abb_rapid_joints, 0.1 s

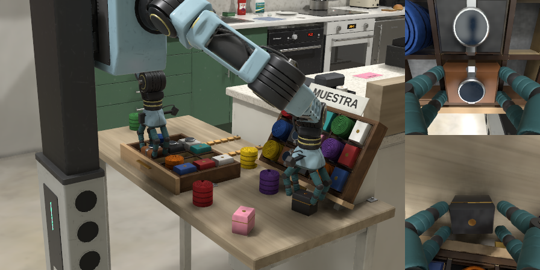R joints 36 58 -69 91 -118 66 112, 419 -323 52, 0 0 -100, -21 98 0, 59, tips 19 -37 131, 19 38 131, -19 39 131, -19 -38 131. L joints 62 53 -121 127 -141 63 2, 235 178 62, 0 0 -100, 0 -100 0, 64, tips 18 39 131, 19 -41 131, -19 -41 131, -19 39 131. Torso joints 812. Base. Camera -554 -1282 662, 53 79 -32, 83 -55 1
T_ROB_R: MoveAbsJ [36.5,57.8,-68.7,90.9,-118.5,65.7,111.6], vmax, fine, tool0;
T_ROB_R: g_MoveTo 59.0;
T_ROB_R: Set_thumb [18.6,-37.1,130.6];
T_ROB_R: Set_index [18.6,38.2,131.1];
T_ROB_R: Set_middle [-18.6,38.8,130.9];
T_ROB_R: Set_ring [-18.6,-38.1,130.8];
T_ROB_L: MoveAbsJ [62.0,53.0,-121.3,127.0,-141.1,63.1,2.2], vmax, fine, tool0;
T_ROB_L: g_MoveTo 64.2;
T_ROB_L: Set_thumb [18.3,39.0,130.5];
T_ROB_L: Set_index [18.6,-41.4,131.1];
T_ROB_L: Set_middle [-18.6,-41.2,131.1];
T_ROB_L: Set_ring [-18.6,39.2,131.1];
Set_torso [811.6];
Set_base [0.0,0.0,0.0];

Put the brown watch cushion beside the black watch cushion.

T_ROB_R: g_MoveTo 51.1;
T_ROB_R: Set_thumb [18.6,-32.1,130.6];
T_ROB_R: Set_index [18.6,33.2,131.1];
T_ROB_R: Set_middle [-18.6,33.8,130.9];
T_ROB_R: Set_ring [-18.6,-33.1,130.8];
T_ROB_L: MoveAbsJ [62.0,53.0,-121.3,127.1,-141.1,63.1,2.2], vmax, fine, tool0;
T_ROB_L: g_MoveTo 68.1;
T_ROB_L: Set_thumb [18.3,42.0,130.5];
T_ROB_L: Set_index [18.6,-44.4,131.1];
T_ROB_L: Set_middle [-18.6,-44.3,131.1];
T_ROB_L: Set_ring [-18.6,42.2,131.1];
Set_base [0.1,-0.1,0.0];
